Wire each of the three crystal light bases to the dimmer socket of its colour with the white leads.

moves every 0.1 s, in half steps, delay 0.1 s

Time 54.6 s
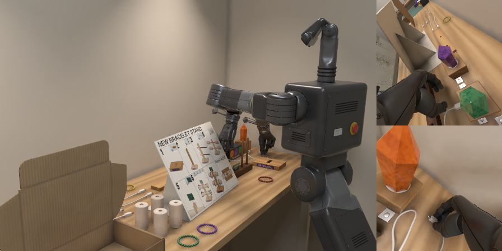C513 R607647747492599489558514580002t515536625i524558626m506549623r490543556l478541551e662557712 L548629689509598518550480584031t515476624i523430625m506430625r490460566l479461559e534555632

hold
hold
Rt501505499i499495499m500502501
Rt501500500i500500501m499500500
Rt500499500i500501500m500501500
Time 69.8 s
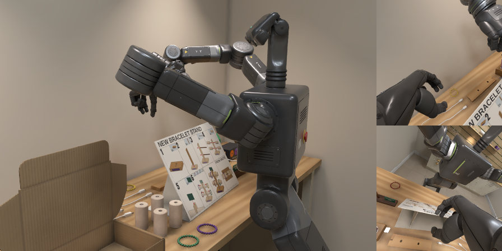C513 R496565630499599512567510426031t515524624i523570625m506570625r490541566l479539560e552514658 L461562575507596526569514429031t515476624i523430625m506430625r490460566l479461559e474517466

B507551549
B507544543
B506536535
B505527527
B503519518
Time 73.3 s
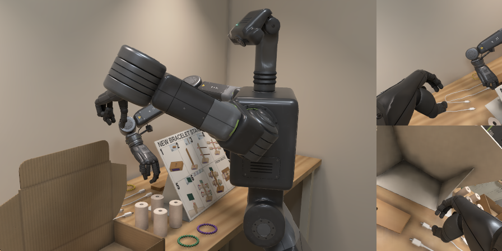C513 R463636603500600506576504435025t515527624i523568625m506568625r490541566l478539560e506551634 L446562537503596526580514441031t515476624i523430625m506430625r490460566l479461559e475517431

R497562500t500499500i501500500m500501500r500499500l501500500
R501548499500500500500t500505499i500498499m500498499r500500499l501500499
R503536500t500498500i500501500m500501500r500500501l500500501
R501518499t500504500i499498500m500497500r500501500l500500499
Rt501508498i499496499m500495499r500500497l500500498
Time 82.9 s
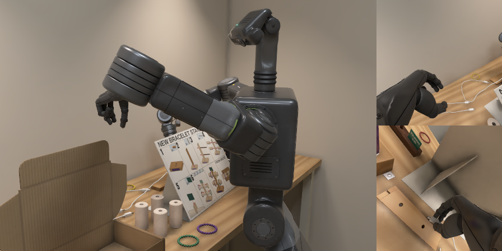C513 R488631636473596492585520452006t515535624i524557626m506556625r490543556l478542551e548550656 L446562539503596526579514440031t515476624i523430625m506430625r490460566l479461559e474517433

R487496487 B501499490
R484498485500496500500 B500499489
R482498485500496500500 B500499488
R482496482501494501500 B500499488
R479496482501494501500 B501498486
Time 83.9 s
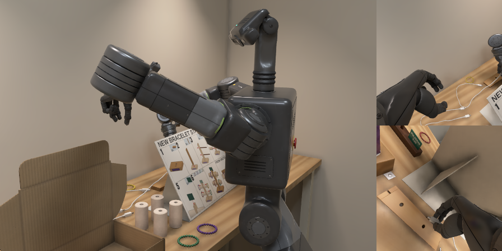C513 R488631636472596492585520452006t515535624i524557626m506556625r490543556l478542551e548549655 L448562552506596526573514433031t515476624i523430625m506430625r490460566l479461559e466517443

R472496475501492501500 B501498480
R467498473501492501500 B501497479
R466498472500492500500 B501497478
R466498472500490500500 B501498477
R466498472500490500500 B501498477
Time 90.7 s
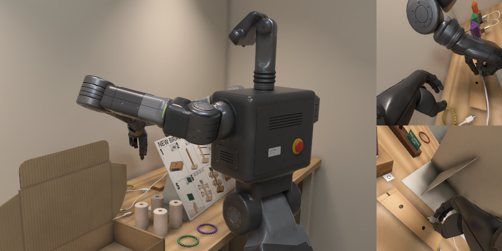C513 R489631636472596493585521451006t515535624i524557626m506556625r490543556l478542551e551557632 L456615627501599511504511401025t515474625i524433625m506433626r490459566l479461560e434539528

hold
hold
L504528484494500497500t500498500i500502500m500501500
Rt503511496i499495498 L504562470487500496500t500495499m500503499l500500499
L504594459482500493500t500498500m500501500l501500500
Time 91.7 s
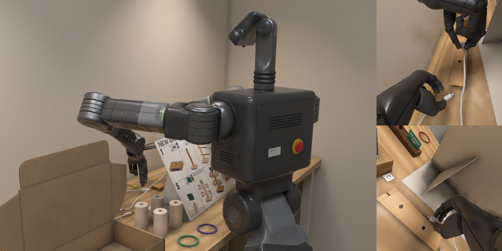C513 R489631636472596493585521451006t516536624i524558626m506556625r490543556l478542551e551557632 L457645616507600496504496400021t515471624i524435625m506435626r490459566l479461560e433554530

Rt501510497m499494497 L501528499499500501500e503522508
hold
hold
hold
hold
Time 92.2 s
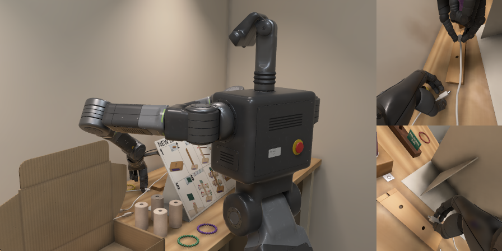C513 R489631636472596493585521451006t515536624i524558626m505556625r490543556l478542551e551558632 L457648617507600496504496400021t515471624i524435625m506436625r490459566l479461560e433557531

Lt500496500i500505500m500504500
hold
Lt500496500i500505500m500504500
Lt500496500i500505500m500504500
L503500497i500505500m500504501
Lt500496500i500505500m500504501
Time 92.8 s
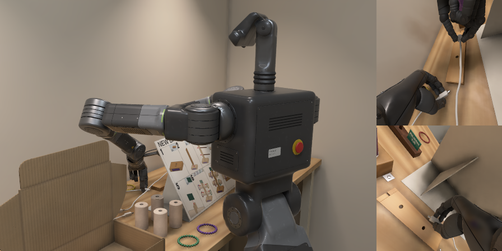C513 R489631636472596493585521451006t515536624i524558626m505556625r490543556l478542551e551558632 L457648617507600496504496400010t515467624i524441626m506441625r490459566l479461560e433557531

Rt500510497i499494498m500495498 Lt500501500i500500499m500502500
Lt500494498i499503499m500501499
Lt501488496i499505498m500503498r500500497l500500498
Lt502484495i499508498m500505498
Lt502486496r500500497l500500497
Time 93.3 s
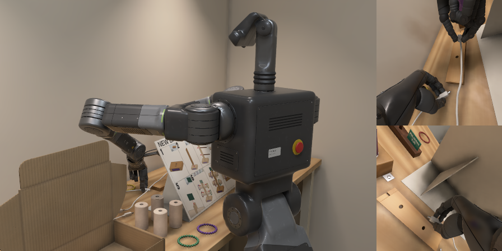C513 R489631636472596493585521451006t515536624i524557626m506556625r490543556l478542551e551558632 L457648617507600496504496400008t515465624i524443626m506443625r490459565l479461558e433557531

Lm499506498r500500497
Ll501500498
Lr500500497l501499498
hold
R506494503500498500500 L503498497i498508497r500500497l500500498
R513472521506490500500 L503480497
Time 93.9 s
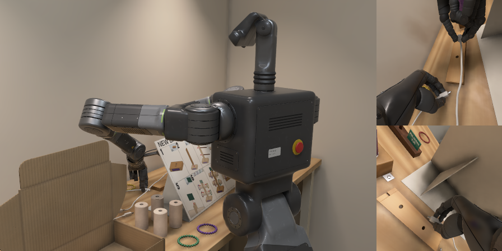C513 R489631636472596493585521451006t515536624i524557626m506556625r490543556l478542551e551557632 L457648617507600496504496400006t515465624i524443626m506443625r491460560l479460554e433557531

R524444544510480501500 L503454497r499499497l500500498
R533418564516470501500 L503416500500498500500t501491497i498506498m500503498l500499498
R538404572518460501500 L504392501500494500500
R538396575521454501500 L504372504501486499500r500499499l500499499
R540396573521452504500 L503364506500478497500e504428482
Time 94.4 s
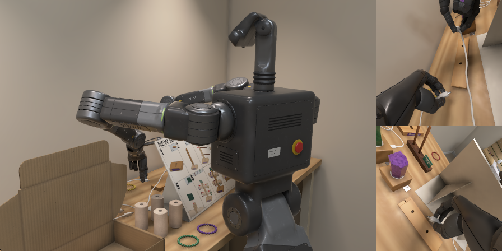C513 R495614650472596497593526475006t515536624i524557626m506556625r490543556l478542551e557543636 L457631617507600496507496400007t515465624i524443626m506443625r490459557l479459552e432545526

R538398572521452507500 L503358508500472497500e510424487
R537400571521452510500 L503358511499468499500t502489496i499507497m500505498r500498499l500499499
R537400568521452513500 L503360514499462499500t502491497i499506497m500504498
R537396568520452514500 L501360516500458497500t502489497i498507497
R537392568518452515500 L503360517501452499500t502488497m500505498e531426508
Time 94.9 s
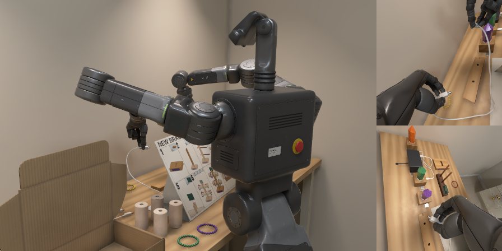C513 R504589668465594501592534520006t515536624i524557626m506556625r490543556l478542551e573527639 L457597619510599499534495406007t515465624i524444625m506443625r490457556l478458551e436528524

R537392568516452515500 L503362520501450499500t503487496i498508498e538426518
R537390568514454517500 L503368523501446499500t502488496i499507498e545426525
R537388571511456517500 L503374523503442497500t502490497m500504498e551432531
R536386569510460516500 L503386523503442497500t502489497m500505498e557438537
R534388565509466514500 L502396521503442497500t502490497
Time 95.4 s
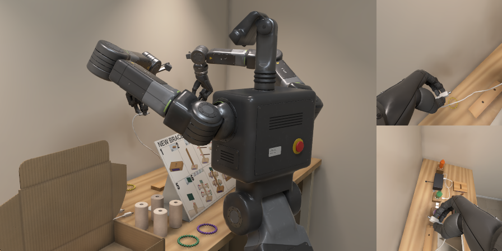C513 R512561686452588495570541558006t515536624i524557626m506556625r490543556l478542551e589518640 L457564625511599506573496432006t515464624i524443626m506443625r490457556l478458551e447510530

R529398556507472513500 L499404521503442500500t502492497i498506497m500504498
R521418544504480510500 L499412521503440500500
R510454521 L500422523503442500500t502490497
R503480506501496501500 L502426521503444500500t502491498i499505499
L501438518503452500500
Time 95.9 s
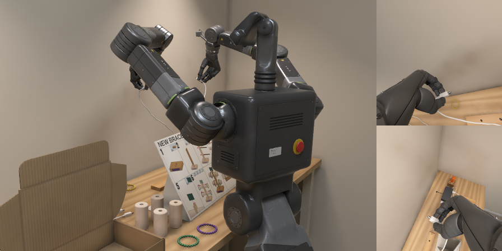C513 R517542697447584489555544571006t515536624i524557626m506556625r490543556l478542551e589516638 L457541632507599514597496476007t515465624i523443625m506443625r490457556l478458551e464500542

R501498496 L501452516503462500500
L500472508501478501500
L500488500501492501500
hold
hold
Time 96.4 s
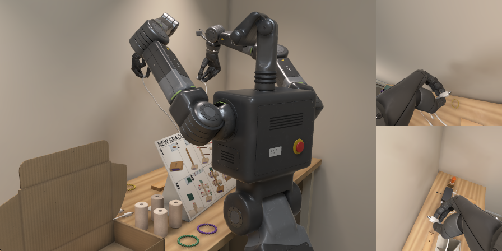C513 R518542697447584489555544571006t515536624i524557626m506556625r490543556l478542551e590516638 L457533635504599516600496499007t515465624i524443626m506443625r490457556l478458551e471500548

hold
hold
hold
L499498496
hold
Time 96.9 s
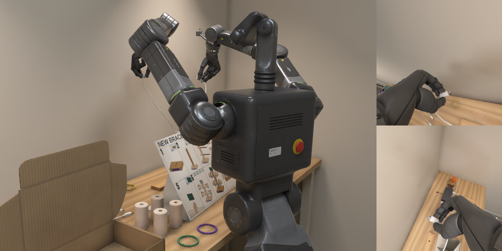C513 R517542697447584489555544571006t515536624i524557626m506556625r490543556l478542551e590516638 L457533635504599517600497499007t515465624i524443626m506443625r490457556l478458551e471500548

L497498494
hold
hold
hold
hold
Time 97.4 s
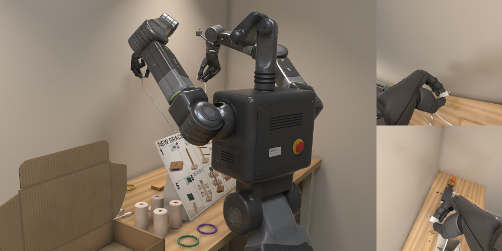C513 R517542697447584489555544571006t515536624i524557626m506556625r490543556l478542551e590516638 L456533635504599517600497499007t515465624i524443626m506443625r490457556l478458551e470500548

hold
hold
hold
B500499500
B500494500
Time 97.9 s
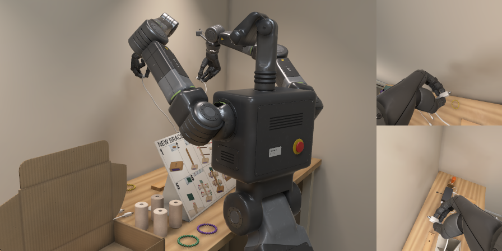C513 R517542697447584489555544571006t515536624i524557626m506556625r490543556l478542551e590516638 L456533635504599517600497499007t515465624i524443626m506443625r490457556l478458551e471500548

B500485500
B500475500
B500466500
B500459500
B500453499
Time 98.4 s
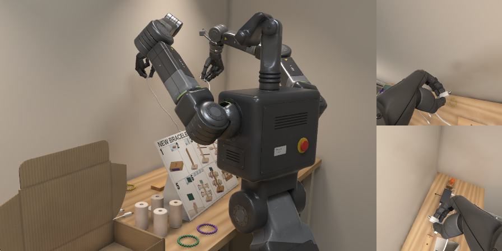C513 R526542703447584489555544571006t515536624i524557626m506556625r490543556l478542551e601516646 L465533641504598517600496499007t515465624i524443626m506443625r490457556l478458551e482500556

B500447499
B500443500
B500440500
Rt500510497i499493498 B500438500
Lt500491497i499506498m500503499 B500438499
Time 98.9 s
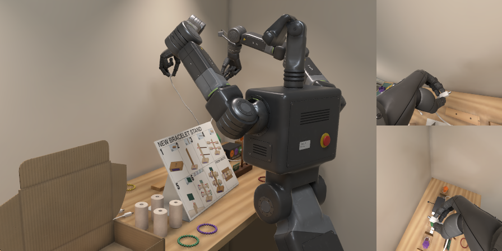C513 R550542720447584489555544571006t515536624i524557626m506556625r490543556l478542551e625516663 L489533658504599517600496498007t515465624i524443626m506443625r490457556l478458551e506500573

B500438500
B500440500
Rt502511497m500495498 B500444500
B500451499
B500457499
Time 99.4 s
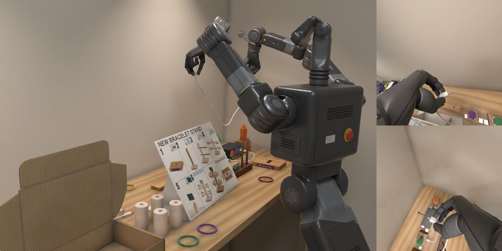C513 R576542738446584489555544571006t514535624i524557626m506556625r490543556l478542551e649516680 L515533676503599516600497498007t515465624i524443626m507442625r490457556l478458551e530500590

B500464500
B500472500
B500481500
B500490500
hold
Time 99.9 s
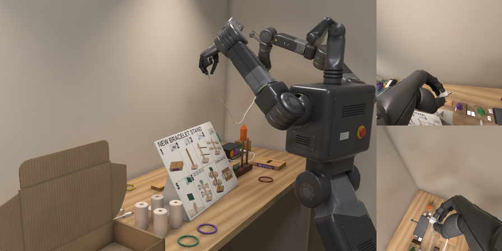C513 R588542747447584489555544571006t514535624i524557626m506556625r490543556l478542551e660515688 L527533685503599516600497498007t515465624i524443626m507442625r490457556l478458551e540500598

Lt502491497m499504498
hold
hold
hold
hold
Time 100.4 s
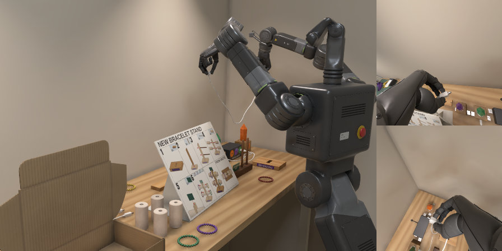C513 R587542746447584490555544571006t514535624i524557626m506556625r490543556l478542551e660516688 L526533684504599517600496498007t515465624i524443626m506443625r490457556l478458551e541500598

hold
hold
hold
R501532482500500497500
R506568469501500496500
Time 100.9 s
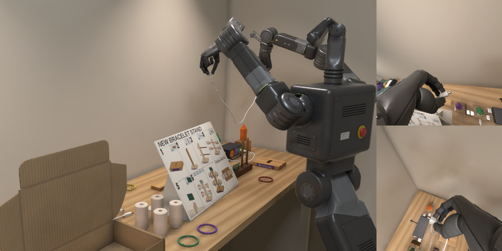C513 R588542747447584490555544571006t514535624i524557626m506556625r490543556l478542551e661516688 L527533685504599517600497498007t515465624i524443626m506443625r490457556l478458551e541500598

R511604460501500493500
R513616456500500492500
R513626450500498489500
R510628448499498487500t502512496
R508626446499498487500e510532513
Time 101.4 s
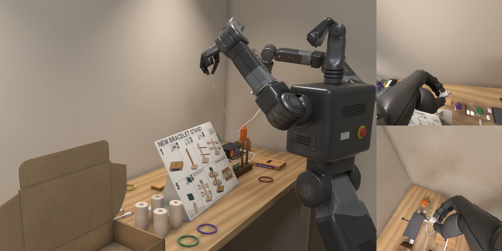C513 R591571736453588490558539572006t514535624i524557626m506556625r490543556l478542551e672525693 L527533685504599517600497498007t515465624i524443626m506443625r490457556l478458551e541500598

R508624446499500487500t502513496m500494497
R511624449500500486500
R511626449500498486500t502513496i498493497
R510624450500498489500t501511497i498494498m500495498
R511622449499500490500e476540510
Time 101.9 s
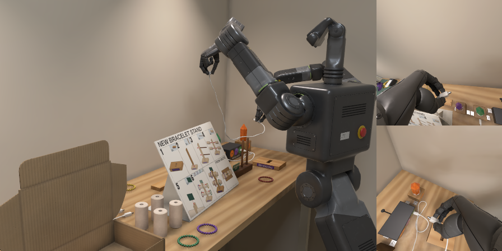C513 R594604724464593489561533572006t515536624i524557626m506556625r490543556l478542551e671535696 L527533685504599517600497498007t515465624i524443626m506443625r490457556l478458551e541500598

R510606456500500492500
R507584462500500494500
R503546477500500497500
hold
hold
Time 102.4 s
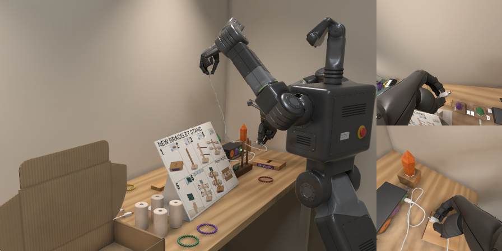C513 R596625716468594489563530572006t515536624i524557626m506557625r490543556l478542551e667541697 L527533685504599517600497498007t515465624i524443626m506443625r490457556l478458551e541500598

R501496499
hold
hold
R475498511497498492500
R448502524493496484500
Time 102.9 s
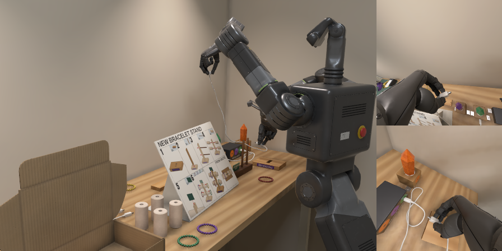C513 R595625717470595488563529572006t515536624i524557626m506557625r490543556l478542551e665541697 L527533685504599517600497498007t515465624i524443626m506443625r490457556l478458551e541500598

R431526527487494479500
R435552526489494477500
R442562524490496482500
R449554526494498489500t502513496i499493497m499494497 Li498507497
R462538524499498496500t502514495i499492497m499493497 Lt502492498
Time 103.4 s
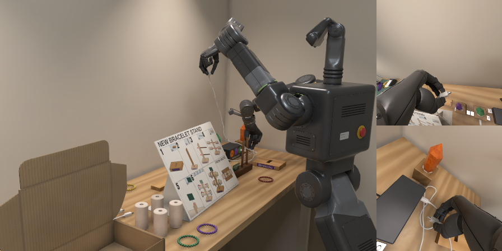C513 R580636724487597478565525572006t515536624i524557626m506557625r490543556l478542551e640553692 L526533685504599517600496498007t515465624i524443626m506443625r490457556l478458551e541500598

R472522520t502515495
R480510514i498492497
R484502510t501513496i498493498m500494497
R489498509 Li499505498
R490496507
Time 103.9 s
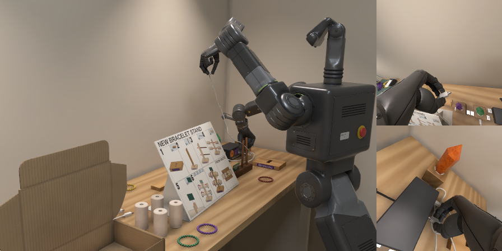C513 R574640727487597478564525572006t515536624i524557626m506556625r490543556l478542551e632559689 L527533685504599517600497498007t515465624i523444625m506443625r490457556l478458551e541499598

R493496504t501511497i499493498m500495498
R493496504
R490498504t502512496m500494497
R487498507t503514495i498492497m500493497
Rt503515495i498492497
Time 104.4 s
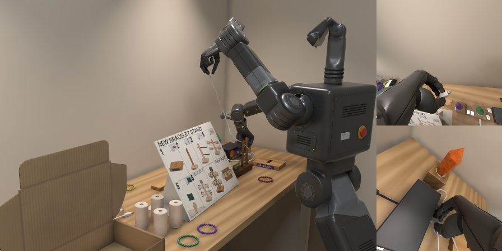C513 R574640729488597478565525572006t513536624i524556626m506558626r490543556l478542551e629561687 L527533684504599517600497498007t515465624i523443625m506443625r490457556l478458551e541500598

Rm499491496
hold
R490494499
hold
R486492497t505519493i498490496m500489495
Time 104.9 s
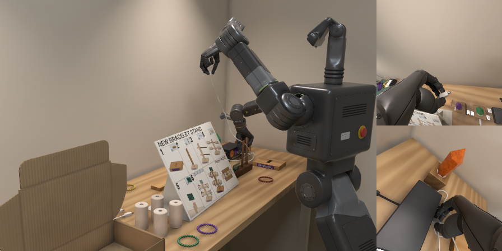C513 R573640729488597478565525572005t512537624i524556626m505558626r490543556l478542551e629561686 L527533685504599517600497498007t515465624i523443625m506443625r490457556l478458551e541500598

R480488497503500503500t505520493i498489496m500488495
R477488497
Rm500488494
R480492497501498504500
R482492499
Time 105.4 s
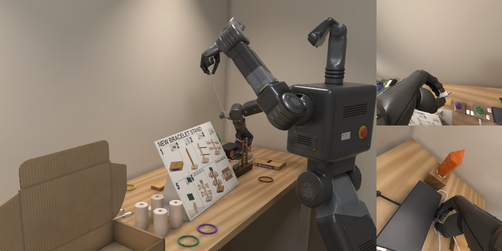C513 R573640729488597478565524572005t512539624i525558626m505559626r490543556l478542551e628561686 L528533685504599517600497498007t515465624i523443625m506443625r490457556l478458551e541500598

hold
R480490500
R475490500
R467488502
R467490502501498507500
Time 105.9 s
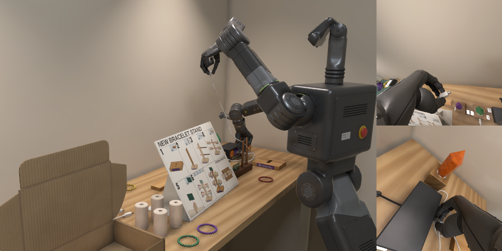C513 R572639729488597478566524572005t510539623i525558626m505561627r490543556l478542551e626562685 L528533685503599517600497498007t515465624i523443625m506443625r490457556l478458551e541500598

R472492500
R494498497500498503500
R506504497500498500500
R514506494
R517504491
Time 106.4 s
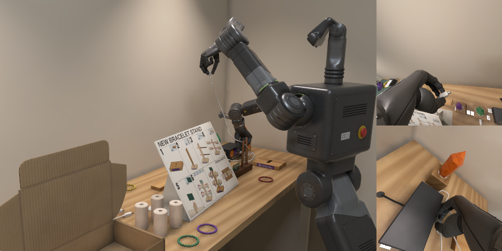C513 R571640729487597479565525572006t510538624i525558626m506560627r490543556l478542551e628561686 L526533685504599517600496499007t515465624i523443625m506443625r490457556l478458551e541500598

R514502491499498499500
hold
hold
R503496497 Lt501491497
hold
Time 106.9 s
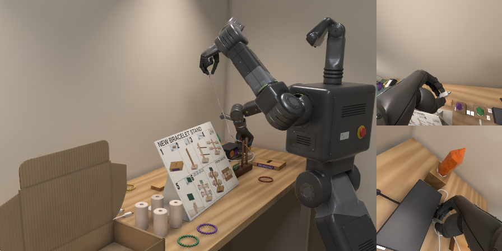C513 R573640729487597478565525572006t510537624i525557626m507559627r490543556l478542551e630560687 L527533684504599517600497498007t515465624i523443625m506443625r490457556l478458551e541499598

hold
R499496499
R496496499
R494496500
R494496500
